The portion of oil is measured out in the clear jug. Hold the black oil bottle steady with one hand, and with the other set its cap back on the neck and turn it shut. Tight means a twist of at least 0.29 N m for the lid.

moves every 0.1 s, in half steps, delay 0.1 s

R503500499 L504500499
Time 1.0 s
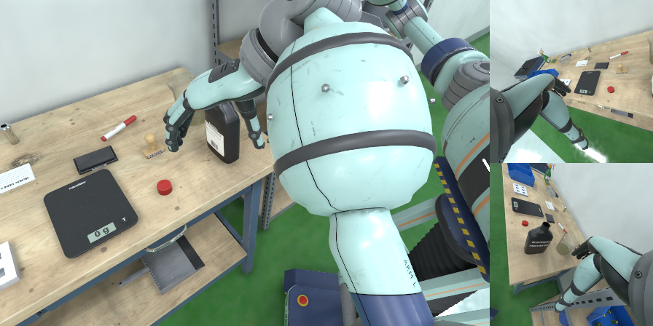C547 R543585438500600501401500512096t515488623i521606624m504606625r487607622e625585472 L495577328500600499599500488096t515512623i521394624m504394625r487393622e540563253

R493498489500502500500t500503501i500497501m500496500r500496500 L506504500504498501500t500499500i500501500r500503500
R476498471500504500500t500507501i500493501m500493500r500493500 L508510501508494503500t500492502i500505501m500503500
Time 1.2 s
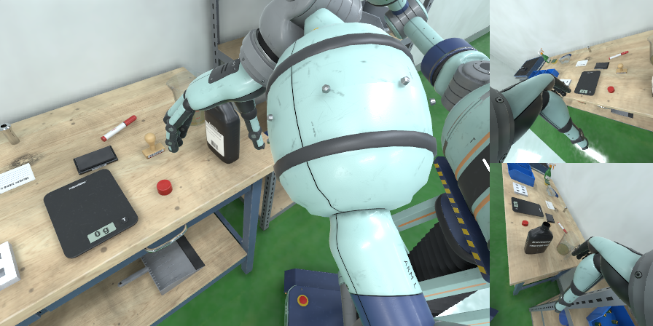C547 R543585438500600501401500512096t515488623i521606624m504606625r487607622e625585472 L495577328500600499599500489096t515512623i521394624m504394625r487393622e540564252

R455500446500508500500t500510501i500490501m500490500r500490500 L510520501514490503500t500499500i500501500m500502500r500501500
R438502428500510500500i500490500m500489500r500490500 L511528504520488505500t500500501m500502500r500501500
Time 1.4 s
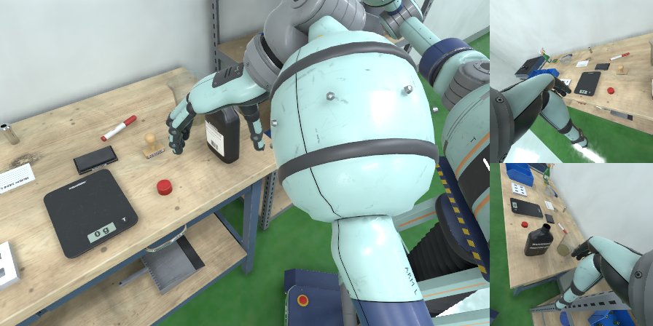C547 R540585435500600501401500514093t515493624i521600626m504601625r487601622e621585471 L496579328499600502600501491096t515508624i521398625m504395625r488396622e540565252

R429504418500512500500t500505500i500496500m500495500r500495500 L511532504523486506500i500499500r500499500
R426502415501512503500m500499500r500496500 L514532503523484506500t500501500r500501500
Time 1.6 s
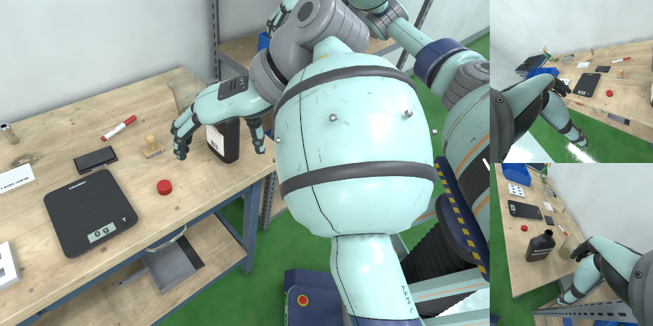C547 R533585427501600500402501518081t515498624i521594625m504594625r488595622e610585469 L497582329497599510600504496096t515510624i521396625m504396625r488396622e539568249

R425504417501512503500t500511501i500495501m500498500e384482443 L517532506523484506500
R426506420499512502500t500502500i500499500m500498500e401474443 L519532507523484508500
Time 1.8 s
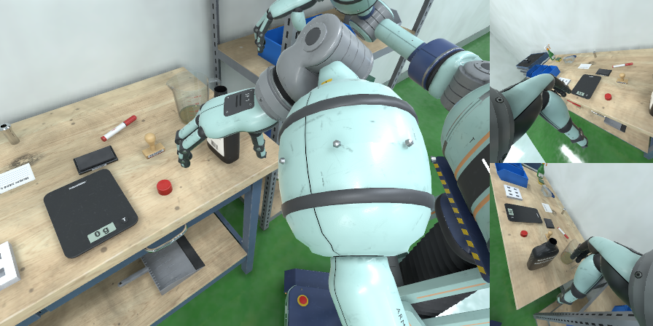C547 R524586418500600501403500523080t515500624i521594626m504594625r488593622e598584464 L497586329494598518600506502096t515510624i521397625m504396625r488396622e539571247

R425508421499512502500t500506500i500497500e411470440 L517532506523484508500
R425512421499512502500t501514500i500493500m500495500e411474431 L515532505523486506500r500499500
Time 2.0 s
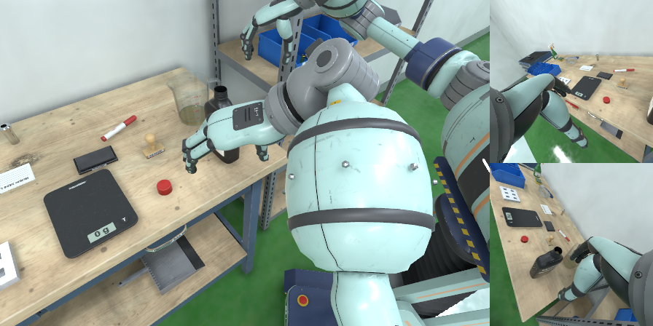C547 R516586410500600500404500527073t515504625i521591626m504592625r488593622e589581459 L499589330489596525599509509096t515510624i521397625m504396625r488396622e539575245

R423514423500512500500t500498500i500500499m500499500e413484426 L515534505523486506500
R422518425500512500500e415492420 L515534505523484506500
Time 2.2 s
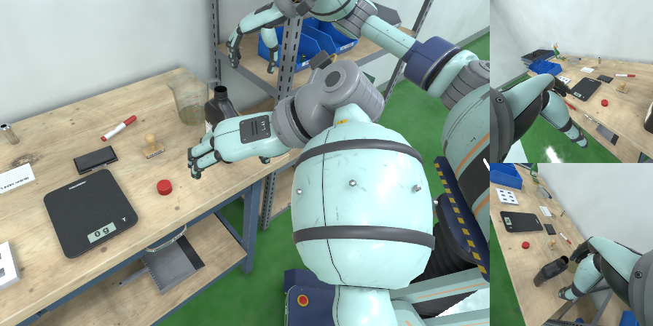C547 R508588402501600500405500531063t516511625i521587626m504590625r488593622e581578453 L500593331486593533598510515096t515510624i521397625m504396625r488396622e539579243

R422520427499512502500m500502500 L515532505523484506500
R420524430499512502500i500502500 L516532508523484506500
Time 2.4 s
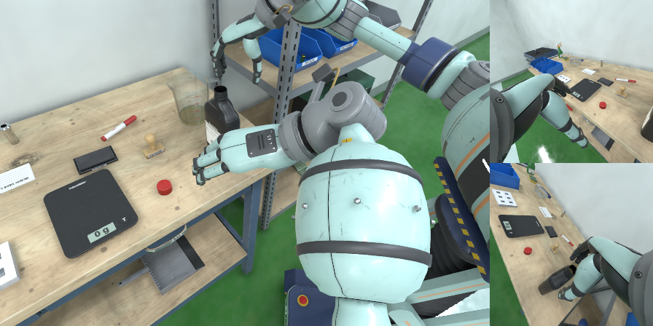C547 R499590394501600501406501535071t515504625i521591625m504591625r488592622e573576446 L501596332481590539597511522096t515510624i521397625m504396625r488395622e539583241

R422532433499512502500 L518534508523486506500
R420538438501512503500 L517534506523486506500
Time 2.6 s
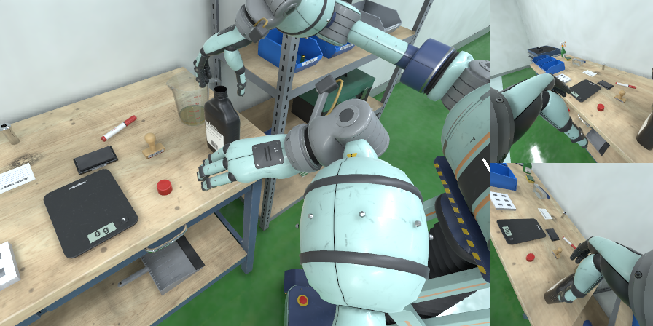C547 R490593387501600500408501540074t515502625i521592625m504591625r488592622e566576437 L502600333477586546595511528096t515510624i521397625m504396625r488395622e539586240

R419546447501512503500 L515534505523484506500e503540499
R418556455499512502500 L514534507523484506500
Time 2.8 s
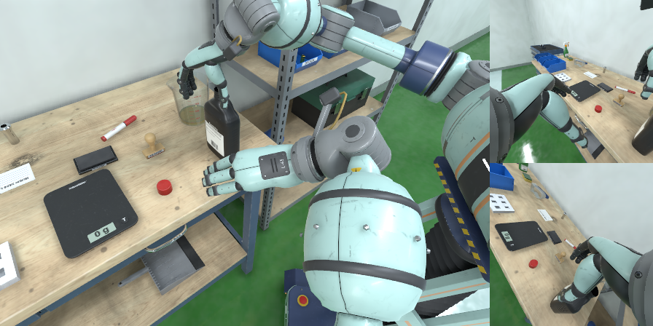C547 R481597381501600501410501544075t515502625i521592625m504592625r488592622e560576429 L503603334472581551594511534096t515510624i521397625m504396625r488395622e540591240

R423566465499512502500 L514534507523484506500
R429576473499512502500 L516536508521484505500
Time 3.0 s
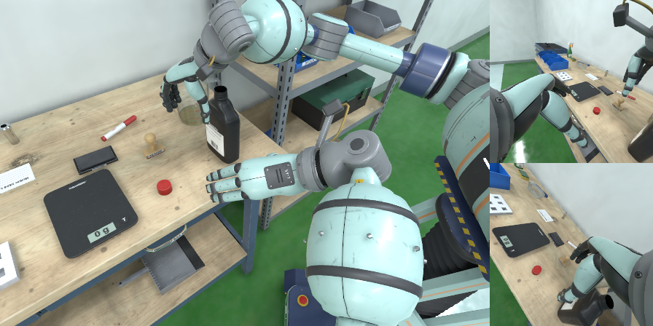C547 R473603376501600501412501548075t515502625i521592625m504592625r488592622e555578420 L504607335467576556591510540096t515510624i521397625m504396625r488395622e540594240

R436586478499512502500 L516536508521484507500
R445590481499512502500 L516534508523484508500
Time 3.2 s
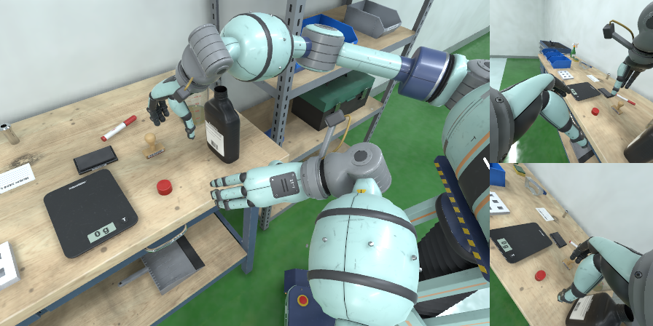C547 R465611373501600501414501552075t515502625i521592625m504592625r488592622e552581413 L505610336462571560588508546096t515510624i521397625m504396625r488395622e540599240

R457598485499512502500 L516534510523486506500
R466602488499512502500 L516534510523486506500
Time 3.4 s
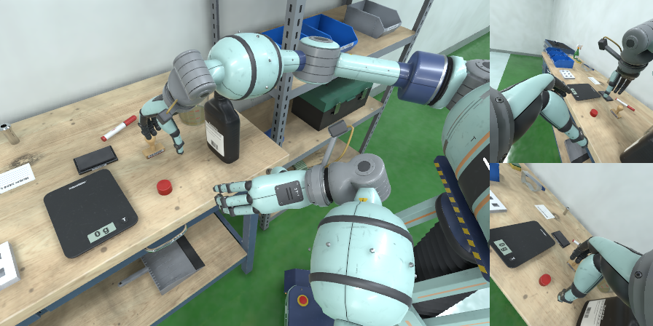C547 R459621371501600501417501555075t515502625i521592625m504592625r488592622e550585406 L506614336457564563585506552096t515510624i521397625m504396625r488395622e541604241

R477598494499510502500 L514532507521486505500e507542511
R488588498e495538446 L514528507519486507500
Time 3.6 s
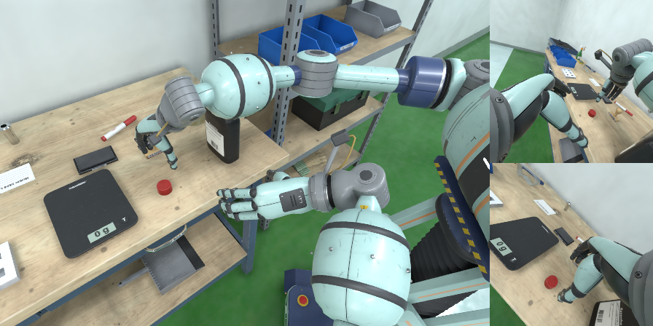C547 R455631370501600501419501559075t515502625i521592625m504592625r488592622e548589400 L507617337452558566583504556096t515510624i521397625m504396625r488395622e541609243

R497572501 L513522506515490505500
R504548501 L511514506509492503500
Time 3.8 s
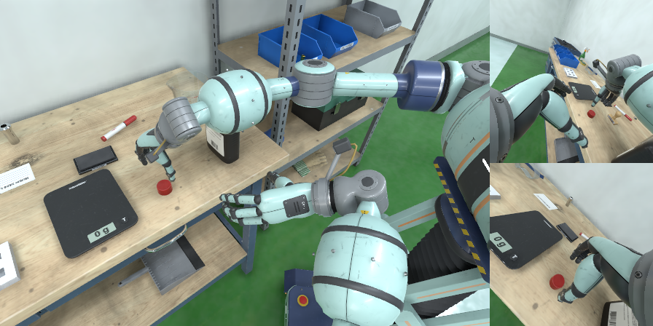C547 R453640370501600501420500560075t515502625i521592625m504592625r488592622e548594396 L508620338448553567580502560096t515510624i521397625m504396625r488395622e542613244

R508530501 L508510503506496502500
R509512499
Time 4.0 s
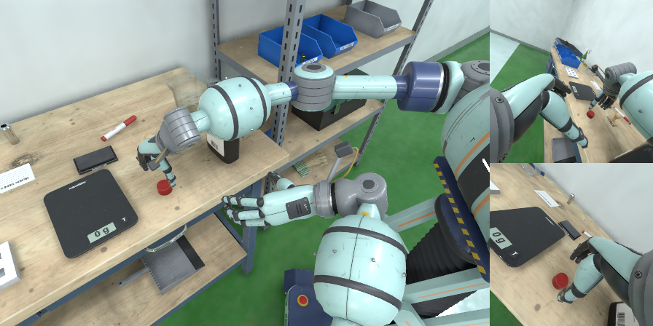C547 R453645370501600501420500560075t515502625i521592625m504592625r488592622e548596396 L509621339446550567578500562096t515510624i521397625m504396625r488395622e542616245

hold
hold
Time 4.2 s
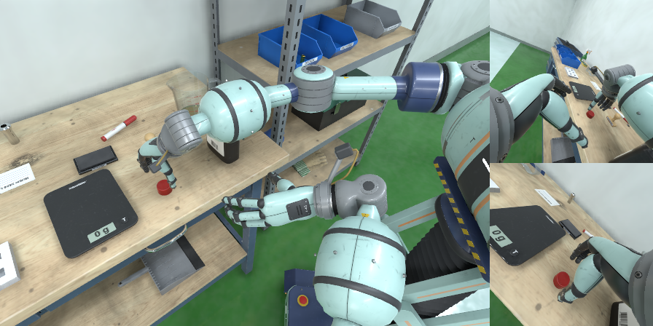C547 R453646370501600501420500560075t515502625i521592625m504592625r488592622e548597396 L509622339446550568578500562096t515510624i521397625m504396625r488395622e542617245

hold
hold
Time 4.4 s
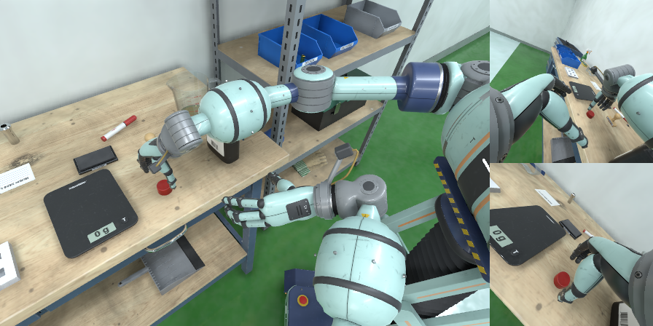C547 R453646370501600501420500560075t515502625i521592625m504592625r488592622e548597396 L509622339446550568578500562096t515510624i521397625m504396625r488395622e542617245

hold
R508496501 L506496500
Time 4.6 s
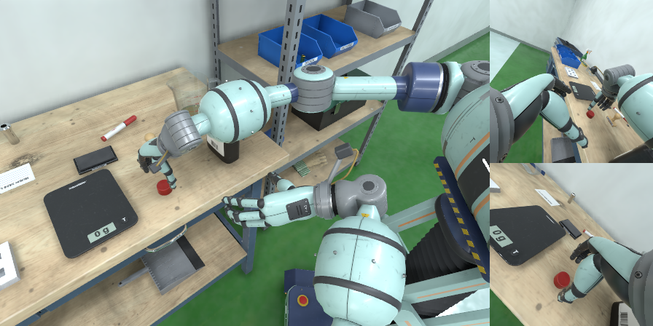C547 R453646370501600501420500560075t515502625i521592625m504592625r488592622e548597396 L509622339446550568578500562096t515510624i521397625m504396625r488395622e542617245

hold
R508496501
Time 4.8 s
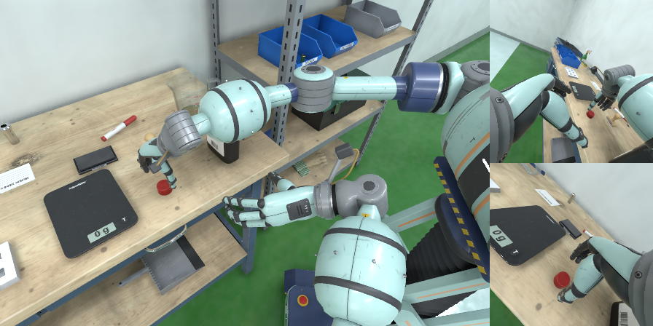C547 R453646370501600501420500560075t515502625i521592625m504592625r488592622e548597396 L509621338446550568578500562096t515510624i521397625m504396625r488395622e542617245

hold
hold
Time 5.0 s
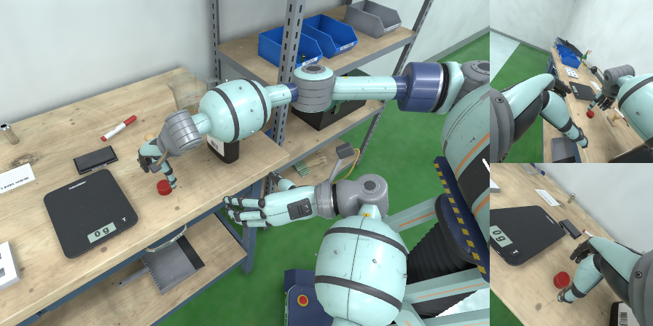C547 R453646370501600501420500560075t515502625i521592625m504592625r488592622e548597396 L509621339446550568578500562096t515510624i521397625m504396625r488395622e542617245

R508520503i500497500m500498500r500498500
R508542507t500504500i500493500m500494500r500495500
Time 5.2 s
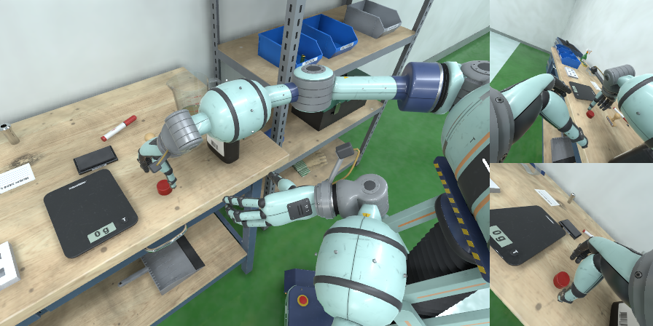C547 R453646370500600501420500560075t515502625i521592625m504592625r488592622e548597396 L509621339446550568578500562096t515510624i521397625m504396625r488395622e542617245

R508552507t500507500i500490500m500491500r500491500
R509544505t500510500i500489500m500489500r500490500
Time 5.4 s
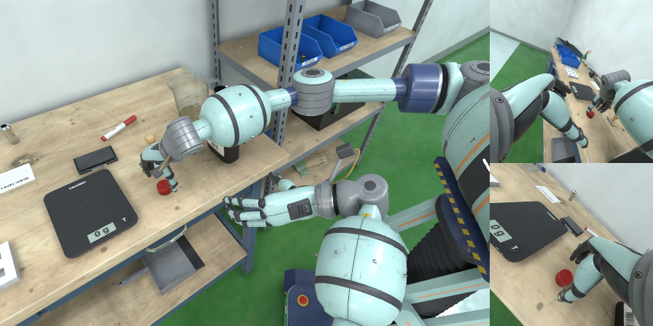C547 R453652371501600501420500560069t515504625i521587625m504588625r488589622e548599396 L509621339446550568578500562096t515510624i521397625m504396625r488395622e542617245

R508534501t500510500i500489500m500489500r500489500
R508522501t500510500i500489500m500489500r500489500
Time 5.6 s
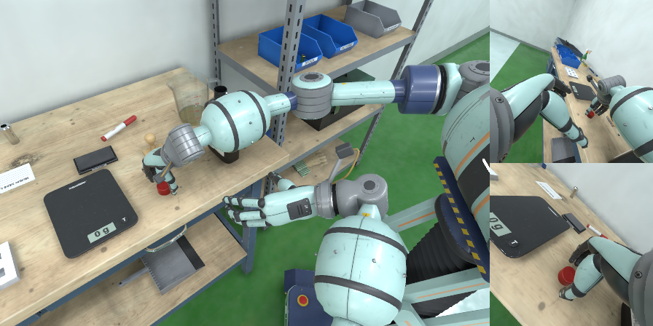C547 R453656371501600501420500560056t515510625i521580625m504581625r488583622e549602396 L509621339446550568578500562096t515510624i521397625m504396625r488395622e542617245

R508508501t500509500i500495500m500495500r500489500
Rt500509500i500495500m500495500r500495500
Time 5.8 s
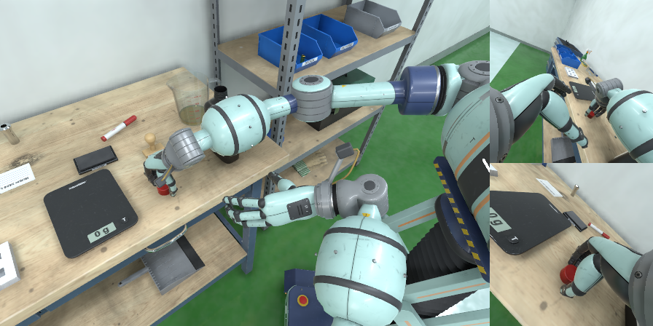C547 R453658371501600501420500560043t515516625i521573625m504574625r488576622e549603396 L509621339446550568578500562096t515510624i521397625m504396625r488395622e542617245

R508498501t500503499m500498500r500496500
Rt501517496i500488498m500492498r500499500
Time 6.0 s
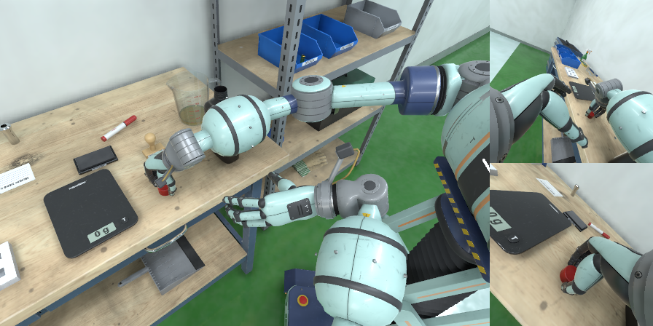C547 R453659371501600501420500560037t515521625i521572625m504573625r488572622e549604396 L509621339446550568578500562096t515510624i521397625m504396625r488395622e542617245

Rt500500499i500501500m500498500
Rt500509498i500496499m500498499r500497500
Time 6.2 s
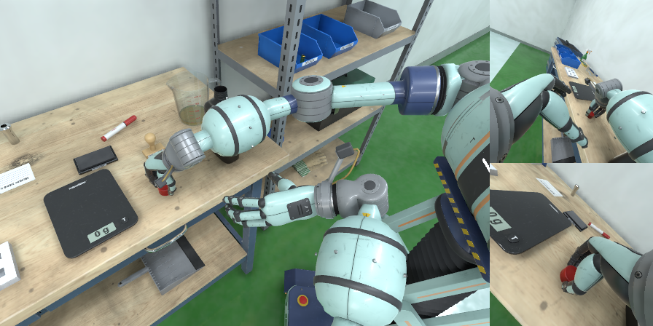C547 R453659371501600501420500560033t515522624i521570625m504571625r488571622e549604396 L509621339446550568578500562096t515510624i521397625m504396625r488395622e542617245

Rt501518496i499491498m500495499r500496500
Rt502526493i499486497m500493498
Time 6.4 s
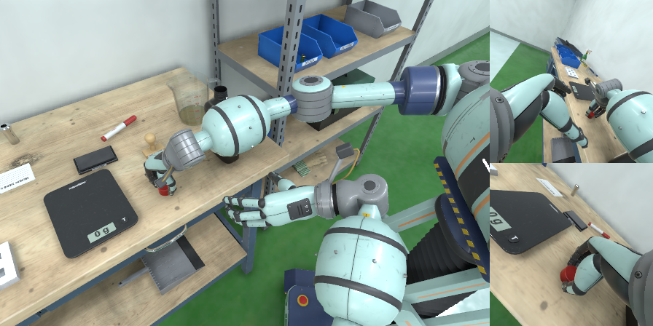C547 R453659371501600501420500560034t515522624i521570625m504571625r488569622e549604396 L509621339446550568578500562096t515510624i521397625m504396625r488395622e542617245

Rm500492498
Rt502522494i500486496m501491497r500498500
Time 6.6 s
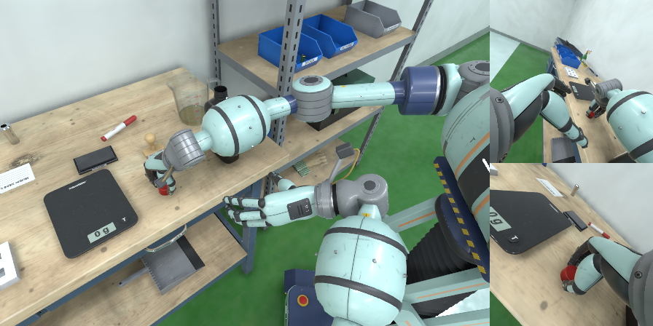C547 R453659371501600501420500560032t515524624i521570625m504572625r488567622e549604396 L509621339446550568578500562096t515510624i521397625m504396625r488395622e542617245

R508496501t501517496i500489497m501492498
R508484501t501513497i500490498m501494498
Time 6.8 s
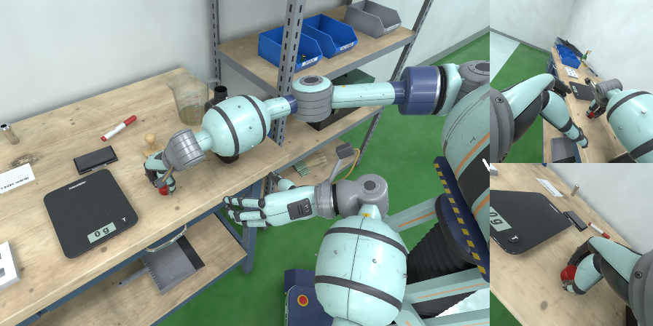C547 R453659371501600501420500560032t515524624i521570625m504572625r488566622e549604396 L509621339446550568578500562096t515510624i521397625m504396625r488395622e542617245

R508468501t501511498i499492499m500495499
R508446503t501510498i499494499m500496499
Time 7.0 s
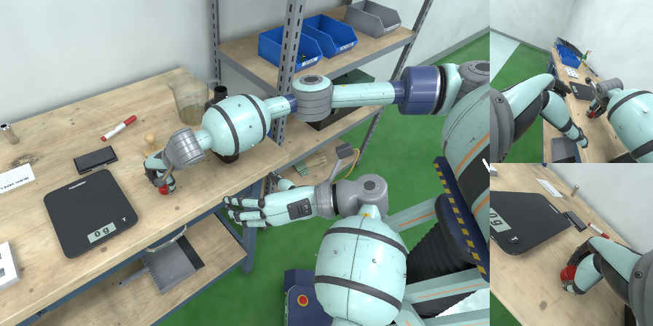C547 R453657371501600501420500560032t515524624i522570625m504571625r488565622e549603396 L509621339446550568578500562096t515510624i521397625m504396625r488395622e542617245

R509432503500498500500t501508499
R511424504500488500500t501506499i500496499m500497499
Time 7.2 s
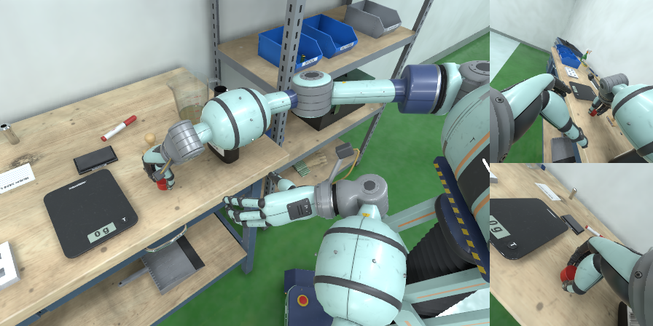C547 R453651371500600501420500560033t515523624i521570626m504571625r488565622e549601397 L509621339446550568578500562096t515510624i521397625m504396625r488395622e542617245

R513424506498476499500t501505499e499466515
R512426508498466499500i500497499e501468522
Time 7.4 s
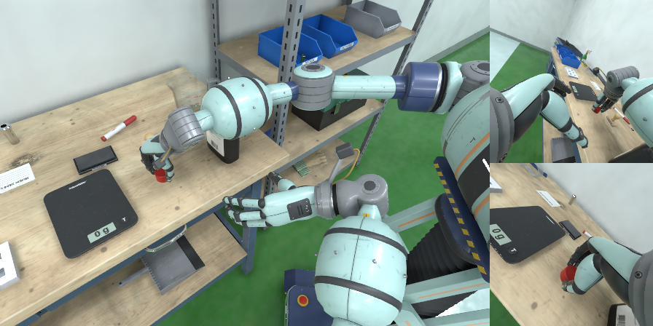C547 R454644372500600501417500555033t515522624i521570625m504571625r488565622e549598399 L509621338446550568578500562096t515510624i521397625m504396625r488395622e542617245

R511426510500462500500t500505499e505472523
R516430510500462500500t500507499i499496499e504478520
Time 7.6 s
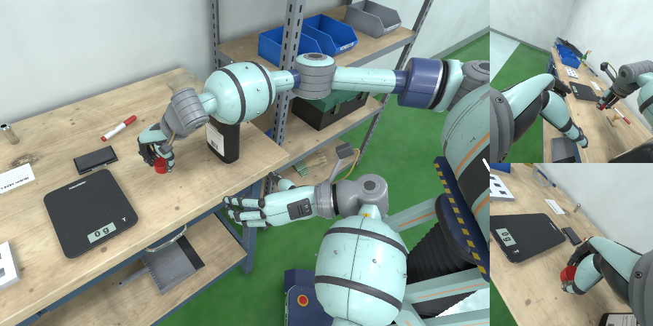C547 R454636373500600500410500544034t515522624i521570625m504571625r488565622e549594405 L509621339446550568578500562096t515510624i521397625m504396625r488395622e542616245

R517432512498464499500t500511498i499494499m500496499e505478521 L503498503
R518430515498464499500t501513498i500493499e508478520 L507498517
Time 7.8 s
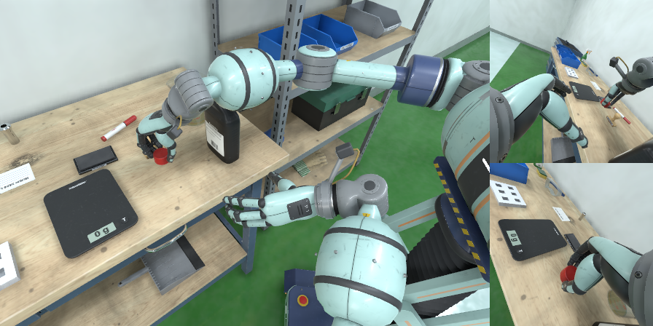C547 R456629374500600501405500531033t515522624i521570625m504571625r488565622e550591410 L509621339446550568578500562096t515510624i521397625m504396625r488395622e542617245

R523434519500462500500e504480518 L512498534
R526436522500462500500t501511498e506482519 L513496553
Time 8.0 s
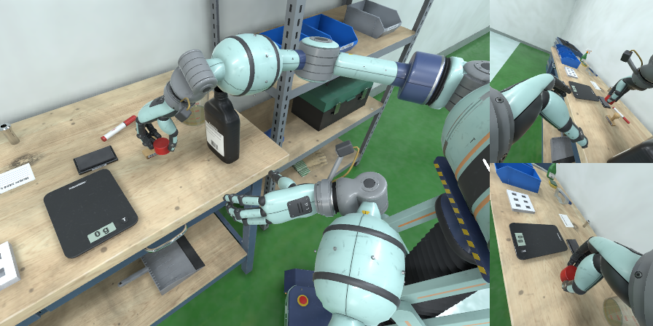C547 R457622375500600500402500518033t515523624i521570625m504571625r488565622e552588414 L510622341446550568578500562096t515510624i521397625m504396625r488395622e542617247

R528438524498462499500t500509498i499494499 L515494568
R531440527498462499500t500506499i499495499m500497499 L514496575e486502578
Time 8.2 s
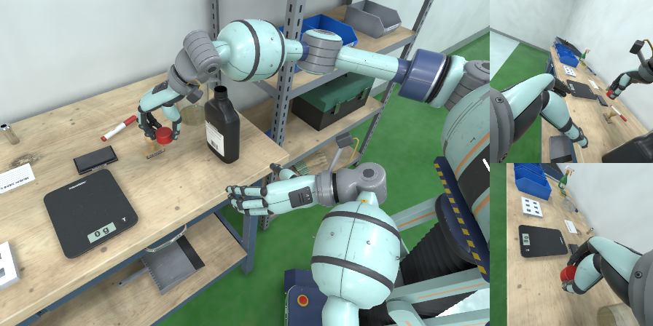C547 R459615377500600501400500505033t515523624i521570625m504571625r488565622e554586419 L511621347446550568578500562096t515510624i521397625m504396625r488395622e540617252

R534444531500464500500t500505499i499496499 L513496572e491496575
R540448533501464498500t500504499i500497499 L511498573e495498570
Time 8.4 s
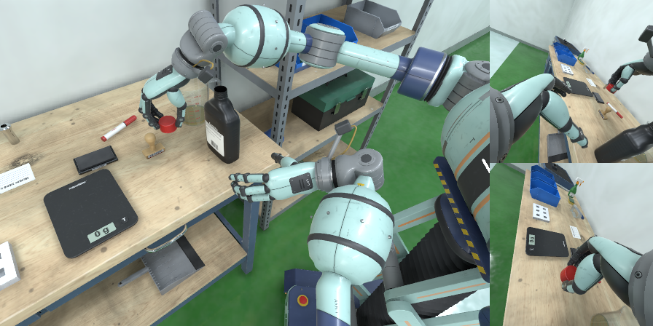C547 R462609381500600500400500491033t515522624i521570626m504571625r488565622e556584423 L512621354446550568578501562096t515510624i521397625m504396625r488395622e539617261

R541452535499464497500 L511498573e499500570
R544458538498462499500t500506499m501498500 L506500574e502500568
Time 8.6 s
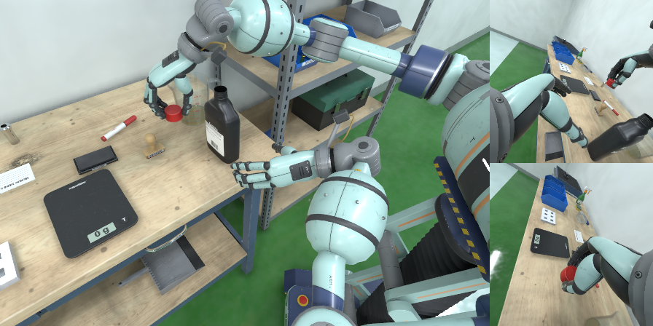C547 R466604384500600501402500478034t515522624i521570625m504571625r488565622e558583428 L512621362446550568578501562096t515510624i521397625m504396625r488395622e538617269

R544462543500462500500t501510498i500495499m501497499 L502502573e504500563
R548468544500462500500t501513498i500493499m501496499 L498504573500500500500e507502560
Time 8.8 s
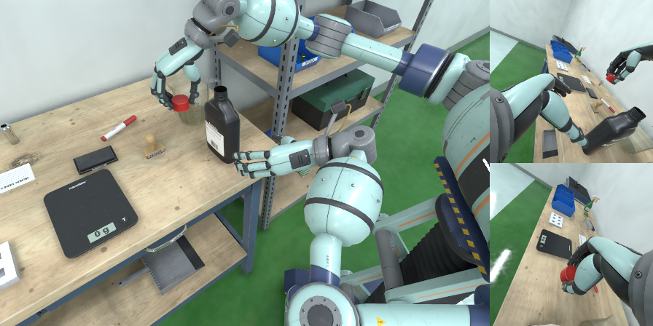C547 R470600388500600500406500465034t515522624i521570625m504571625r488565622e561582432 L513621370446550568578501562096t515510624i521397625m504396625r488395622e538616277

R548472544501464498500 L493504570e508498556
R545480541499468497500 L487506561e508498545
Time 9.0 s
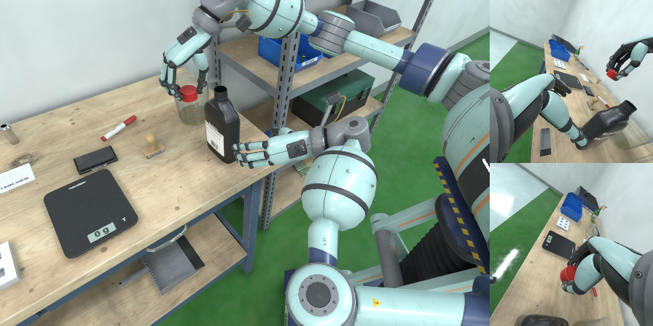C547 R475597393500600500412500453033t515523624i521570625m504571625r488565622e564582436 L512622378446550567578500563096t515510624i521397625m504396625r488395622e539616284

R540486533498472499500t501510498i499494499 L485508550e507500534
R531492526500478500500t501508499i499495499m500497500 L486506535e505502521
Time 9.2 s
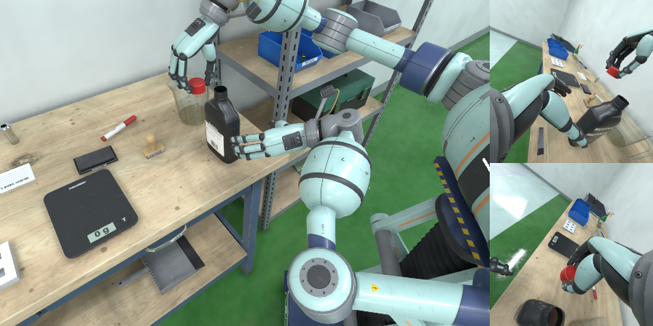C547 R479595397500600500418500443033t515523624i521570625m504571625r488565622e566582440 L510623384445550567578501563096t515510624i521397625m504396625r488395622e540616290

R523494519501484498500t500506499i499496499 L490504522e504500514
R514496509t500504499i500497499m500498499 L495502509
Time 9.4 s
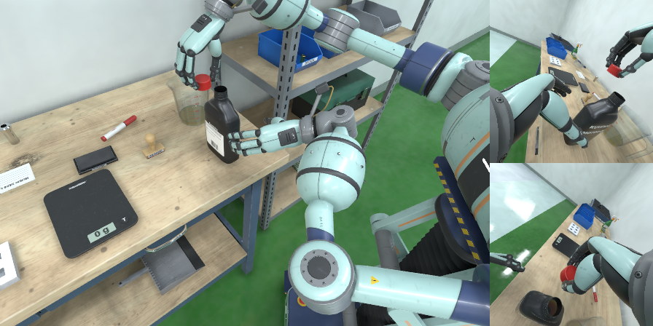C547 R482595400500600500422500437033t515522625i521570626m504571626r488565622e568583442 L508624387446550567578501563096t515510624i521397625m504396625r488395622e540616293

Rt500504499i500498499m500498499
Rt500503499
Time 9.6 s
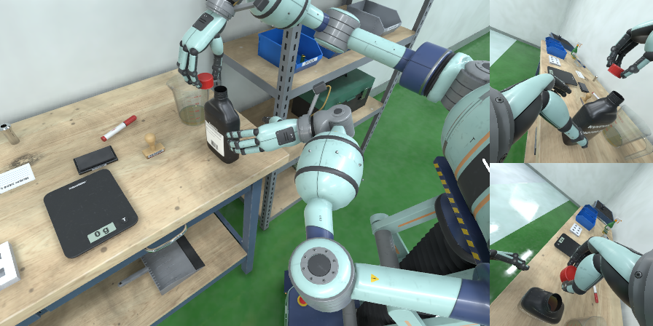C547 R482595400500600500424500435034t515522625i521570625m504571625r488565622e569583443 L508624388445550567578501563096t515510624i521397625m504396625r488395622e540615294

Rt500505499
Rt501510498i500495499m500497499 L501500504t500499500i500503500m500502500r500502500
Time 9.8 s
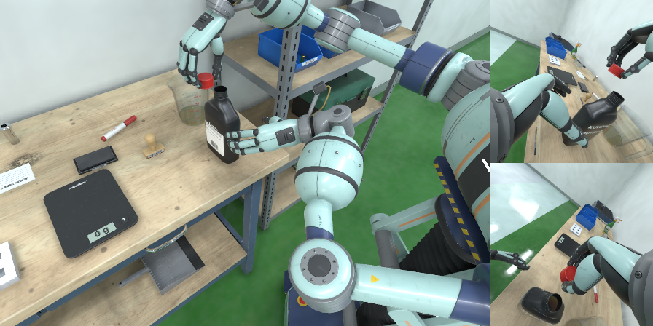C547 R482595400501600500424501435034t515521624i521570625m504571625r488565622e569583443 L508624388446550568578501563096t515510624i521397625m504396625r488395622e540615294

R508498503500498500500t501515497i500492499m500495499 L490512518t500495501i500507501m500505500r500505500
R513498506t501517496i499491498m500494498 L476526532t500494500i500506500m500505500r500505500
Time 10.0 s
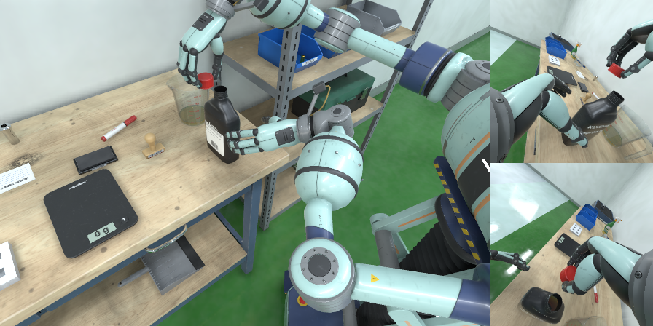C547 R483595400501600500424501435033t515522624i521570625m504571625r488565622e569583443 L507624388446550568578500563096t515509624i521399625m504397625r488396622e541615294

R517500512499496502500t501516497i499491498 L465536545t500494500i500505500m500505500r500505500
R520502515499494502500t501513497i499492498 L459540551t500495500i500504500m500505500r500505500
